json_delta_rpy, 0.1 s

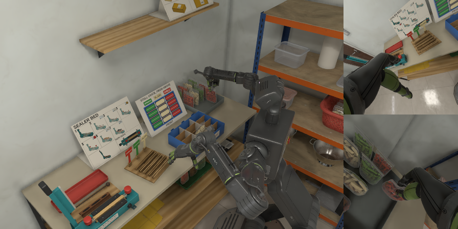R 563 -570 145, 1 1 -100, 0 -100 -1, 2, tips 15 37 125, 21 55 125, 5 54 125, -10 40 66, -21 39 59. L 309 359 344, 0 0 -100, -100 0 0, 96, tips 15 12 123, 21 -106 124, 4 -106 125, -13 -107 122, -28 -104 102. Base. Camera -142 1234 1361, 40 -69 -60, -88 -48 -4

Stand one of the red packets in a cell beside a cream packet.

{"right": {"position": {"x": -4.1, "y": 10.4, "z": 8.9}, "rotation": {"roll": 0.0, "pitch": 0.0, "yaw": 3.5}, "grip": 0.00}}
